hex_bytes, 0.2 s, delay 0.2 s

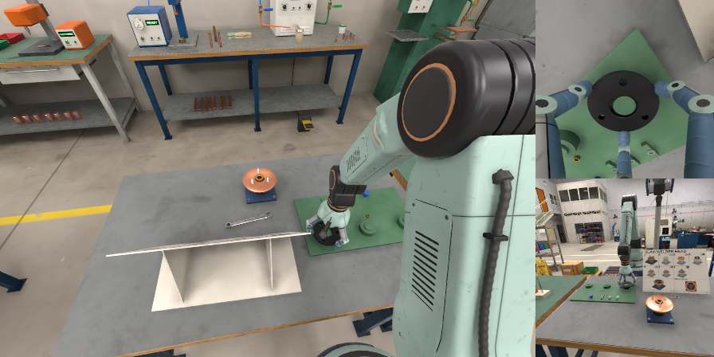R 196 651 373, 0 100 1, -48 -1 88, 85, tips 0 -53 147, 44 24 146, -43 24 146. Base. Camera 1551, 0 73 69, 100 0 0

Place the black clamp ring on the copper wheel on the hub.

8078106E4800800800811800800800800800800800800800800800800
